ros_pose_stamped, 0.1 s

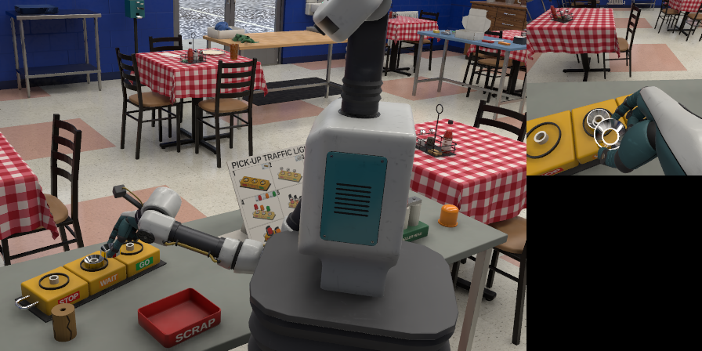R 578 -272 124, 52 24 -82, 43 -91 0, 28, tips 15 16 125, 16 75 126, 6 44 63, -10 42 57, -22 42 51. Base. Camera -22 951 854, 16 -92 -37, -98 -19 4
pose: {position: {x: 0.5784, y: -0.2725, z: 0.1244}, orientation: {x: -0.931, y: -0.208, z: -0.291, w: 0.066}}
gripper: {position: 0.0283}
thumb: {thumb_x: 0.0152, thumb_y: 0.0164, thumb_z: 0.1245}
index: {index_x: 0.0155, index_y: 0.0750, index_z: 0.1256}
middle: {middle_x: 0.0062, middle_y: 0.0444, middle_z: 0.0628}
ring: {ring_x: -0.0097, ring_y: 0.0423, ring_z: 0.0565}
little: {little_x: -0.0219, little_y: 0.0415, little_z: 0.0513}
base: {forward: 0.0000, left: 0.0000, turn_left: 0.000}

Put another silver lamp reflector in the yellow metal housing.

pose: {position: {x: 0.6317, y: -0.2349, z: 0.1211}, orientation: {x: -0.918, y: -0.256, z: -0.292, w: 0.081}}
gripper: {position: 0.0128}
thumb: {thumb_x: 0.0160, thumb_y: 0.0318, thumb_z: 0.1223}
index: {index_x: 0.0171, index_y: 0.0592, index_z: 0.1225}
middle: {middle_x: 0.0062, middle_y: 0.0439, middle_z: 0.0634}
ring: {ring_x: -0.0098, ring_y: 0.0420, ring_z: 0.0565}
little: {little_x: -0.0216, little_y: 0.0416, little_z: 0.0512}
base: {forward: 0.0001, left: 0.0001, turn_left: 0.000}
